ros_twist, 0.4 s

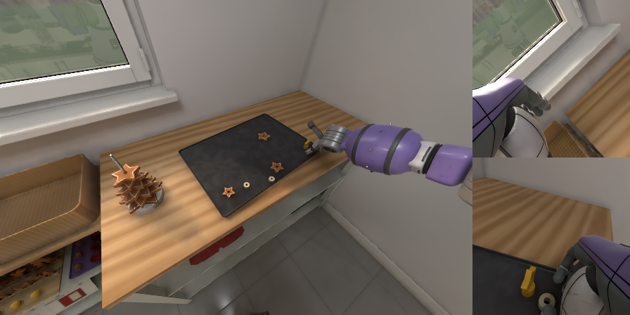R 597 -404 27, 36 18 -91, 45 -89 0, 19, tips 17 23 106, 17 70 108, 6 44 75, -10 40 66. L 441 447 345, 0 -1 -100, -99 -17 0, 96, tips 15 12 123, 21 -106 124, 4 -106 125, -13 -107 122. Base. Camera 141 -10 508, 68 -9 -73, -13 -99 0

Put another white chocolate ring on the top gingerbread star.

right_twist: {linear: {x: 0.001, y: 0.003, z: 0.001}, angular: {x: 0.00, y: 0.00, z: 0.00}}
right_gripper: {position: 0.019}
right_thumb: {thumb_x: 0.000, thumb_y: 0.000, thumb_z: 0.000}
right_index: {index_x: 0.000, index_y: 0.000, index_z: 0.000}
right_middle: {middle_x: 0.000, middle_y: 0.000, middle_z: 0.000}
right_ring: {ring_x: 0.000, ring_y: 0.000, ring_z: 0.000}
left_twist: {linear: {x: 0.000, y: 0.000, z: 0.000}, angular: {x: 0.00, y: 0.00, z: 0.00}}
left_gripper: {position: 0.096}
left_thumb: {thumb_x: 0.000, thumb_y: 0.000, thumb_z: 0.000}
left_index: {index_x: 0.000, index_y: 0.000, index_z: 0.000}
left_middle: {middle_x: 0.000, middle_y: 0.000, middle_z: 0.000}
left_ring: {ring_x: 0.000, ring_y: 0.000, ring_z: 0.000}
cmd_vel: {linear: {x: 0.000, y: 0.000}, angular: {z: 0.000}}
